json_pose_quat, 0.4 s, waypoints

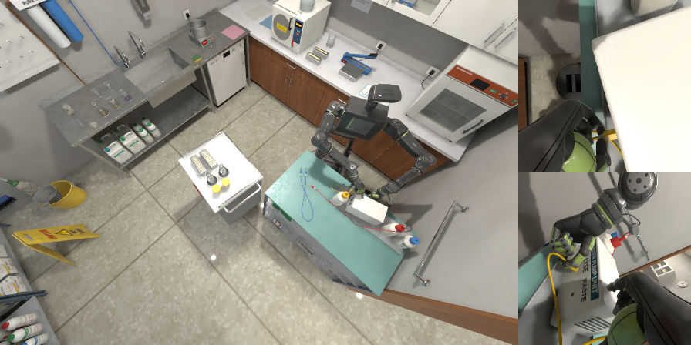R 549 136 120, 46 10 -88, 38 88 30, 71, tips 15 -12 123, 16 105 124, 7 43 74, -10 40 66, -21 39 60. L 524 251 50, 20 -69 -69, 13 -68 72, 0, tips 15 -42 103, 19 -56 109, 7 -45 62, -10 -43 55, -22 -42 50. Base. Camera 1235 -370 1513, -38 -14 -91, -37 93 1
{"right": {"position": [0.549, 0.136, 0.120], "rotation": [0.221, 0.226, 0.943, 0.107], "gripper": 0.071, "thumb": [0.015, -0.012, 0.123], "index": [0.016, 0.105, 0.124], "middle": [0.007, 0.043, 0.074], "ring": [-0.010, 0.040, 0.066], "little": [-0.021, 0.039, 0.060]}, "left": {"position": [0.524, 0.251, 0.050], "rotation": [0.386, 0.914, 0.098, 0.070], "gripper": 0.000, "thumb": [0.015, -0.042, 0.103], "index": [0.019, -0.056, 0.109], "middle": [0.007, -0.045, 0.062], "ring": [-0.010, -0.043, 0.055], "little": [-0.022, -0.042, 0.050]}, "base": [0.000, 0.000, 0.000]}

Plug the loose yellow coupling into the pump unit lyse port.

{"right": {"position": [0.547, 0.133, 0.104], "rotation": [0.212, 0.219, 0.949, 0.084], "gripper": 0.056, "index": [0.023, 0.084, 0.129], "ring": [-0.010, 0.041, 0.065], "little": [-0.021, 0.039, 0.059]}, "left": {"position": [0.524, 0.254, 0.050], "rotation": [0.388, 0.914, 0.093, 0.075], "thumb": [0.019, -0.050, 0.099], "index": [0.022, -0.040, 0.100]}, "base": [0.000, 0.000, -0.001]}
